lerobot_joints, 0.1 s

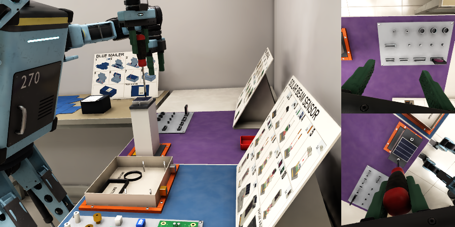R joints 150 -6 -112 79 -44 77 116, 419 94 347, -1 2 -100, -70 -71 -1, 29. L joints 112 67 -83 120 95 -97 39, 408 324 243, 1 1 -100, 25 97 1, 76. Torso joints 460. Base. Camera 723 -927 428, -21 94 -28, 98 19 -9
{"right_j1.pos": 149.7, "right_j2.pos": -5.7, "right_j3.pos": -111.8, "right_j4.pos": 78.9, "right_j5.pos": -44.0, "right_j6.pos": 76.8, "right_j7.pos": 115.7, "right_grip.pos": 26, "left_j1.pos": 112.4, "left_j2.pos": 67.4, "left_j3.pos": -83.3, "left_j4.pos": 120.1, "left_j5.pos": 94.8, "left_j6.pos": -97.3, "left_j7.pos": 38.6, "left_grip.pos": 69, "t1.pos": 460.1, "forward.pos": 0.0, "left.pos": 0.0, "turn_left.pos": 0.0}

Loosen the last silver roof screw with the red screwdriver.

{"right_j1.pos": 152.6, "right_j2.pos": -6.7, "right_j3.pos": -115.2, "right_j4.pos": 79.4, "right_j5.pos": -40.2, "right_j6.pos": 74.3, "right_j7.pos": 129.1, "right_grip.pos": 0, "left_j1.pos": 112.7, "left_j2.pos": 67.4, "left_j3.pos": -83.2, "left_j4.pos": 120.2, "left_j5.pos": 94.9, "left_j6.pos": -97.5, "left_j7.pos": 38.6, "left_grip.pos": 69, "t1.pos": 459.0, "forward.pos": 0.0, "left.pos": 0.0, "turn_left.pos": 0.0}
